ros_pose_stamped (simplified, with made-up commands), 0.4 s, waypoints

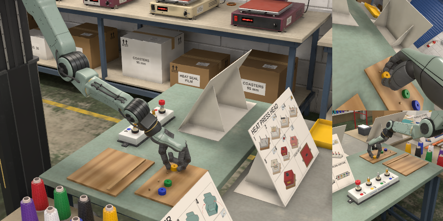R 733 13 29, 0 0 -100, 87 50 0, 20, tips 20 37 148, 31 76 150, 8 76 150, -13 48 76. Base. Camera 1587 -1248 988, -52 74 -43, 82 57 -2
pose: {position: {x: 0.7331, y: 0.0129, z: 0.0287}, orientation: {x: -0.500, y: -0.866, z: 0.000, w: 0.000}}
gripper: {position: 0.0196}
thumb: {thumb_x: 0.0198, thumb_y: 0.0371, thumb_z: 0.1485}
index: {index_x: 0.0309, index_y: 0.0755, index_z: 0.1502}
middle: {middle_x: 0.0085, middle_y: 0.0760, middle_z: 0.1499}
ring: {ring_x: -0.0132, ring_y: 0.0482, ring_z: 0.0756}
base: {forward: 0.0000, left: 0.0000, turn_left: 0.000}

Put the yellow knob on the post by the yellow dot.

pose: {position: {x: 0.7271, y: 0.0184, z: 0.0531}, orientation: {x: -0.486, y: -0.874, z: 0.000, w: 0.000}}
gripper: {position: 0.0046}
thumb: {thumb_x: 0.0203, thumb_y: 0.0461, thumb_z: 0.1465}
index: {index_x: 0.0299, index_y: 0.0695, index_z: 0.1482}
middle: {middle_x: 0.0075, middle_y: 0.0700, middle_z: 0.1480}
ring: {ring_x: -0.0132, ring_y: 0.0492, ring_z: 0.0706}
base: {forward: 0.0001, left: -0.0001, turn_left: 0.000}
